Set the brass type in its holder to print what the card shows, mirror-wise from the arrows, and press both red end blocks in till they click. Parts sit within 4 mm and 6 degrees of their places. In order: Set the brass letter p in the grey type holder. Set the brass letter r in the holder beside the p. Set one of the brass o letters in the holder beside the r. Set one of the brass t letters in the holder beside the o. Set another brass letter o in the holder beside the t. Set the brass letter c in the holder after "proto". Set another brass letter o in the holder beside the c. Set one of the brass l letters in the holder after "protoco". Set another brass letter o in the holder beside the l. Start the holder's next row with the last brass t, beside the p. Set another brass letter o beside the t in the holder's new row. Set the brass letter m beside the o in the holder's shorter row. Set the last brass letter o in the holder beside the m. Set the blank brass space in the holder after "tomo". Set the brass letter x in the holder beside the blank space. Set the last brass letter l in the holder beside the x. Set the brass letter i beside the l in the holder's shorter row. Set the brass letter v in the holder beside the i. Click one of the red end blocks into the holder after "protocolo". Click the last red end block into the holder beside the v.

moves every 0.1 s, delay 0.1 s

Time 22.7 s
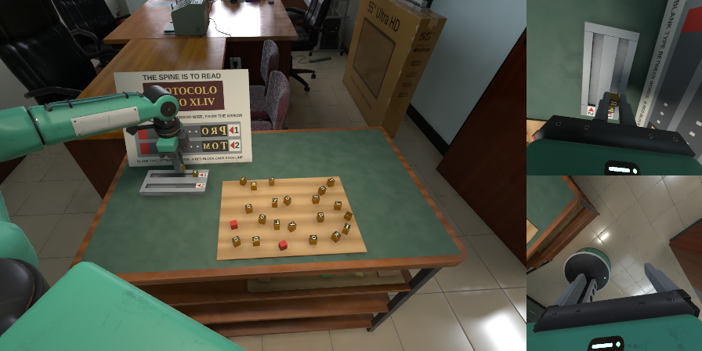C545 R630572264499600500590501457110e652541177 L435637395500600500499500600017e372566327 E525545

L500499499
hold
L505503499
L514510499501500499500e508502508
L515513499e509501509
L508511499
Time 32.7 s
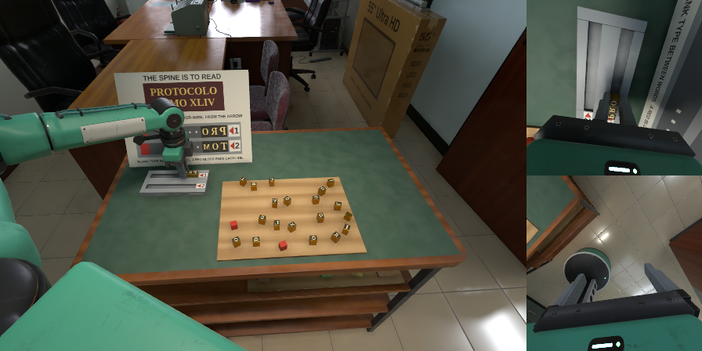C545 R630573264499600500590501457110e652541177 L437645395501600500499500600028e374568329 E525545

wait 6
L499499500
hold
hold
L500493499
L500487498500499500500
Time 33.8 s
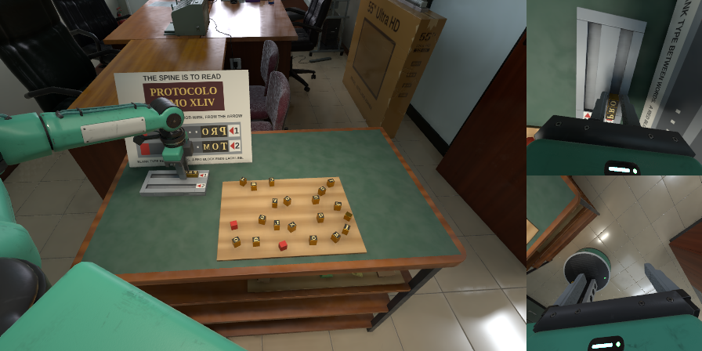C545 R630573264499600500590501457110e652541177 L437645395501600500499500600026e374568329 E525545

L503484498500494500500
L508485498500488500500
L517490497500474500500
L526495496501459500500
L532498495501451500500
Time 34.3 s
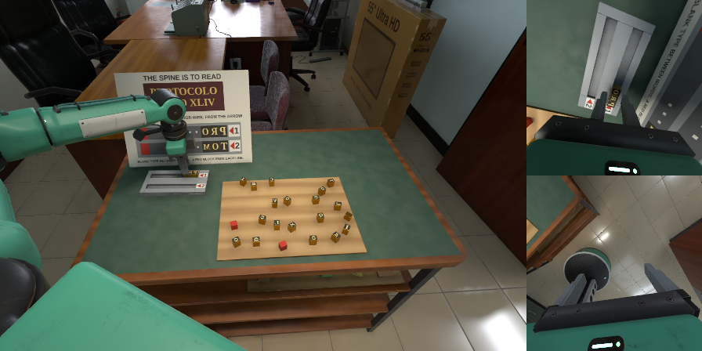C545 R630573264499600500590501457110e652541177 L443638394501600500469500595026e376568331 E525545

L534500494500447500500e518501516
L535500494500446500500
L535499494500446500500
L534500493500446500500
L534500493500446500500
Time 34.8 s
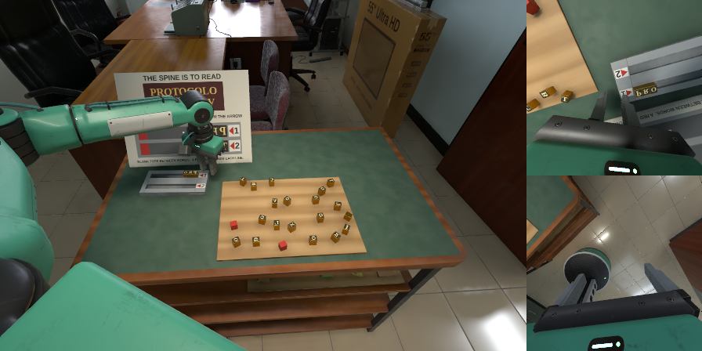C545 R630573264499600500590501457110e652541177 L462639391500600501403500524026e387570339 E525545

L534500493500446500500e523504515
L534500494501446499500e525504515
L533500495501449499500e524506513
L529500495500453500500e522507511
L520499496500467500500e516504508
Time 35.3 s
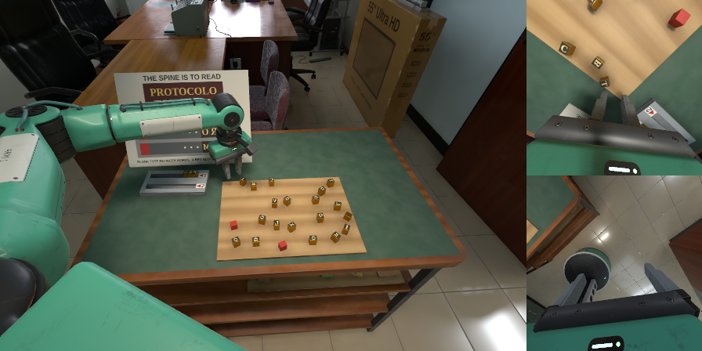C545 R630573264499600500590501457110e652541176 L479639388500600500422500437026e396572346 E525545

L510500497500482500500
L503499499500493499500
L500499499
hold
hold
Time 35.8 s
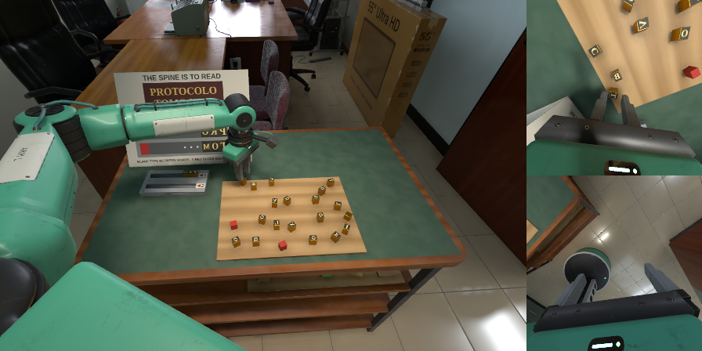C545 R630573264499600500590501457110e652541176 L485639387500600500447500415026e401573348 E525545

L500507500500499500500
L501515500
L501516499
L500512499
L499506500
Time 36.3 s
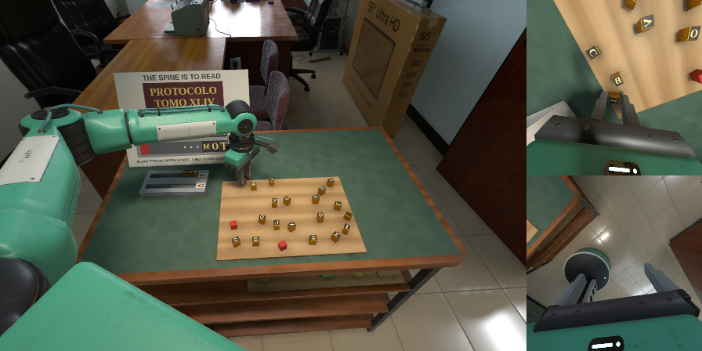C545 R630573264499600500590501457110e652541176 L485645387500600499448499415026e402576348 E525545

hold
hold
L500499499501499500486
hold
L499499499500500500500
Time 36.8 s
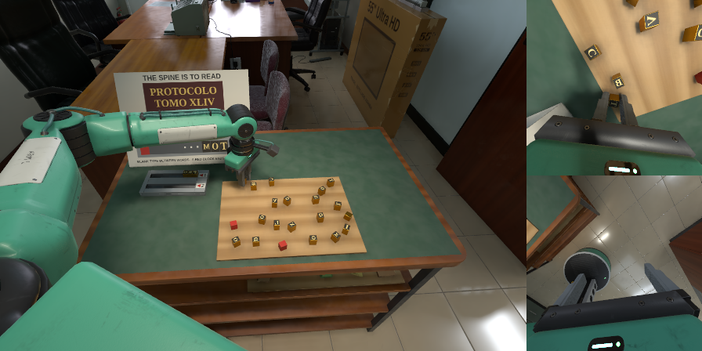C545 R630573264499600500590501457110e652541176 L486646387500600500449500414018e402576348 E525545

hold
hold
L500499500500500500493
hold
L499499499500500500504
L499499499
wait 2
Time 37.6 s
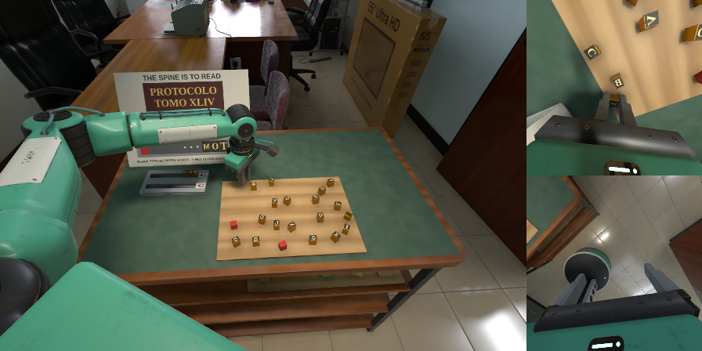C545 R630573264499600500590501457110e652541176 L485646387500600500448500414017e402576348 E525545

hold
L500490499
L499481499500501500500
L495478500500505500500
L490481501500512500500
L478488502500527500500e486491494
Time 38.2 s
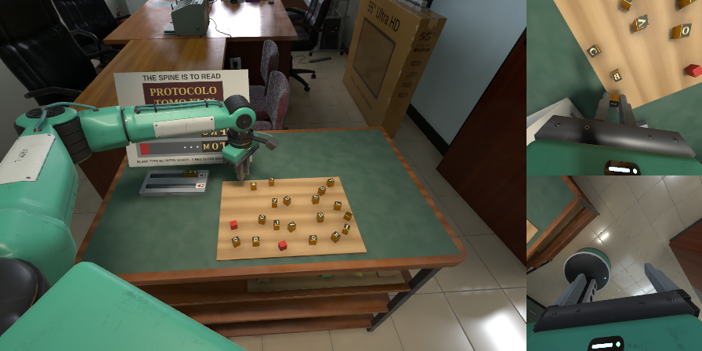C545 R630573264499600500590501457110e652541176 L483638388500600500441500420017e400573347 E525545

L467494503500541500500e478491489
L460497504499549500500e474491486
L458499504499553500500
L458500505499554500500
L458500505500553500500
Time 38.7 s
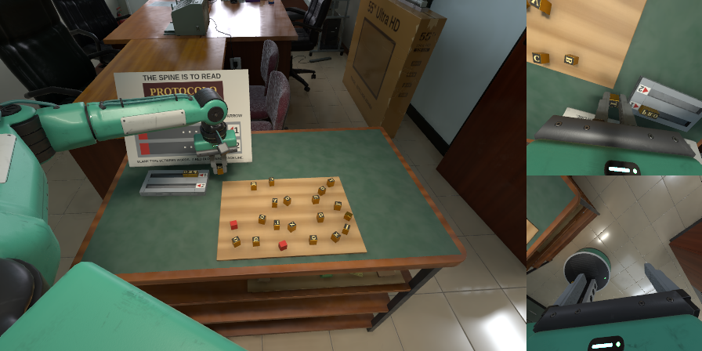C545 R630573264499600500590501457110e652541176 L463637390500600500400500498017e386569339 E525545

L457500505500554500500
L457500504500555500500e479492483
L458500504500554500500
L459500505500554500500
L460500504500552500500
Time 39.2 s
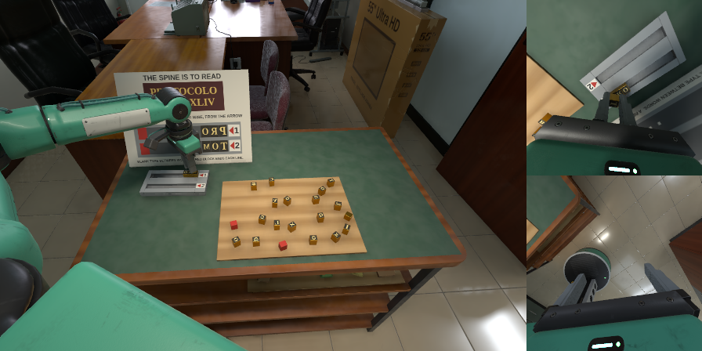C545 R630573264499600500590501457110e652541177 L439637393501600500448500586017e373566329 E525545

L464499504500546500500
L475499502500533501500
L487499501500518501500
L495499500500508500500
hold
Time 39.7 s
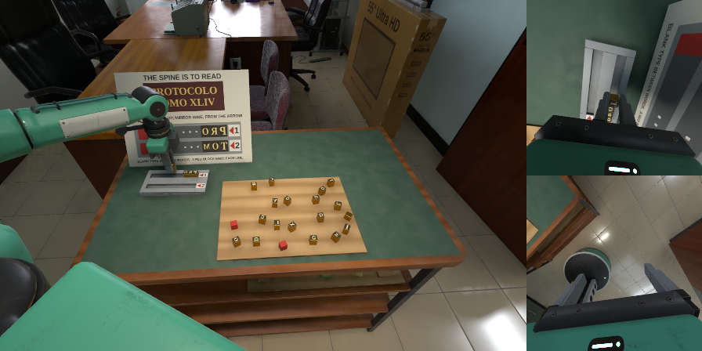C545 R630573264499600500590501457110e652541177 L428637395500600500498500600017e369566324 E525545

hold
hold
L509506499
L516514499501500499500
L513514500
L505511499
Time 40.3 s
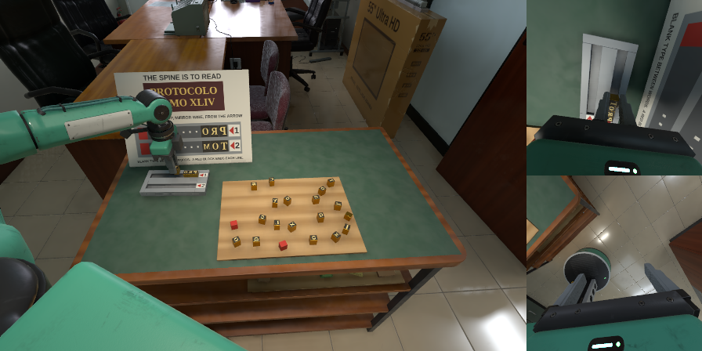C545 R630573264499600500590501457110e652541177 L432642395501600500499500600017e371567326 E525545

L501508499
L501506499
L501503499
hold
hold
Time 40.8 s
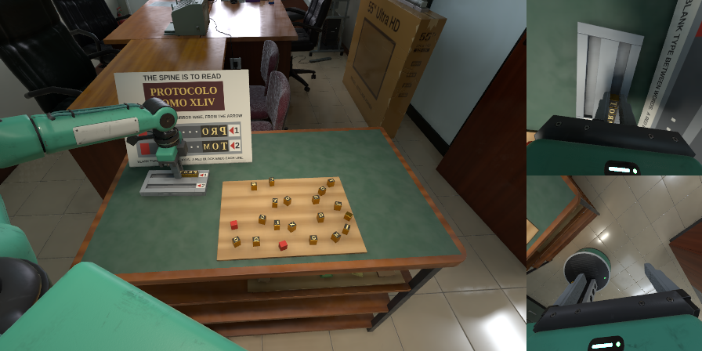C545 R630573264499600500590501457110e652541177 L433645395501600501499499600017e372568327 E525545

L500500499500500500510
L500500499500500500509
hold
hold
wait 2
L500493500
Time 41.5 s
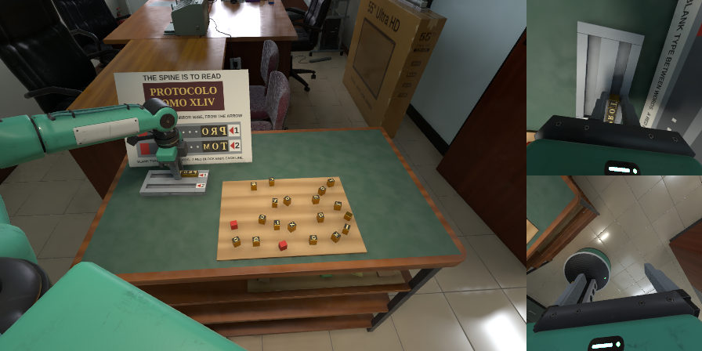C545 R630573264499600500590501457110e652541177 L433645395501600500499500600026e372568327 E525545

L501486499
L504483494500502500500e499492500
L509485487500506500500e498494498
L520489474500514500500e498498498
L532496460499521500500e500500500
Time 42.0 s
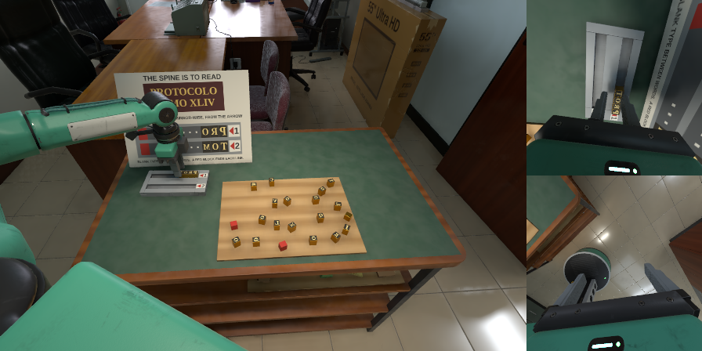C545 R630573264499600500590501457110e652541177 L438639389501600500510499600026e371566325 E525545

L540498452500524500500e504501504
L542499449500526500500
L542500448500527500500
L542500449499527500500
L543500448499527500500
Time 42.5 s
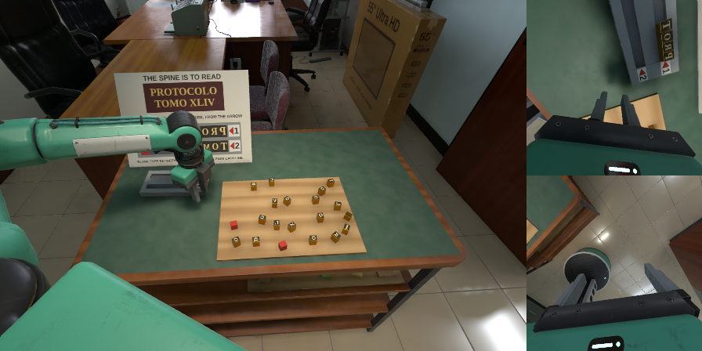C545 R630573264499600500590501457110e652541177 L458639364501600500552499586026e372567328 E525545

L542500449500526500500
L540500451500525500500e529506524
L535500455499522500500
L525500468499516500500
L513500483500509499500
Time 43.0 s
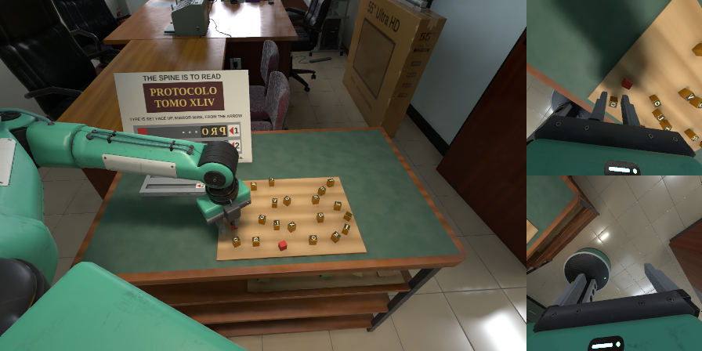C545 R630573264499600500590501457110e652541177 L480639338500600500584500554026e386571339 E525545

L505500493
L501500497500501500500
hold
L499499500
hold
hold
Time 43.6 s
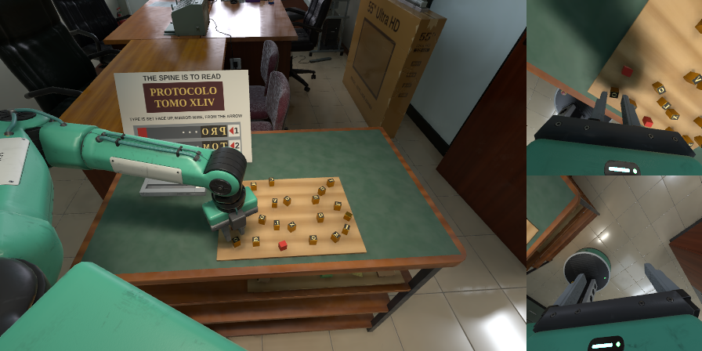C545 R630573264499600500590501457110e652541177 L482639335500600500587500549026e390572342 E525545

L499499500
hold
L499500500
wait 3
L499507500
L499515501500499500500
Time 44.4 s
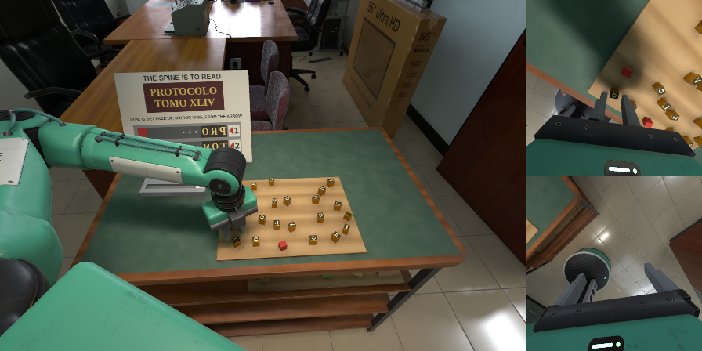C545 R630573264499600500590501457110e652541177 L482640336500600500587500549026e390573342 E525545

L499516500
L499512500
L499506499
L500502499
hold
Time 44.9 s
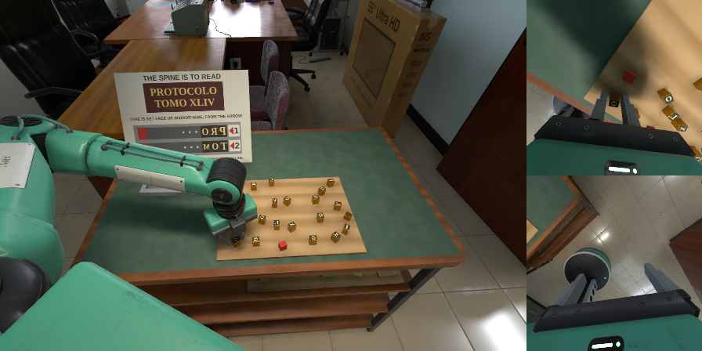C545 R630573264499600500590501457110e652541177 L482646336500600500587500550026e390575341 E525545

L499499500500500500486
hold
hold
hold
L500499499500500499493
hold
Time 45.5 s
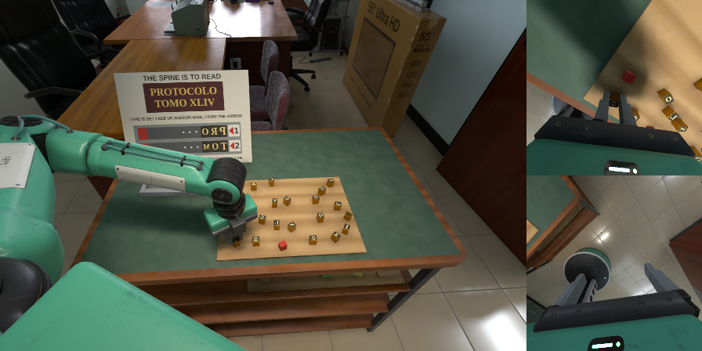C545 R630573264499600500590501457110e652541177 L482646336500600500587500550017e390575341 E525545

L499499499500500500504
hold
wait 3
L500491500
L499482500
L495479503500498500500
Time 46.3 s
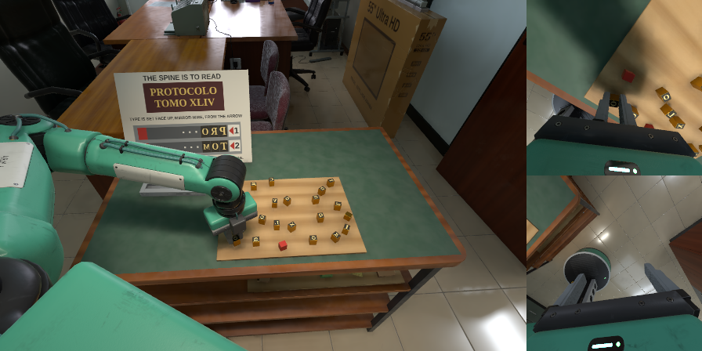C545 R630573264499600500590501457110e652541177 L482642336500600500587500550017e389574341 E525545

L490481509500495500500
L479487521500489500500
L467494532500483500500
L459498539500479500500e470490476
L457500541500478500500e475488478
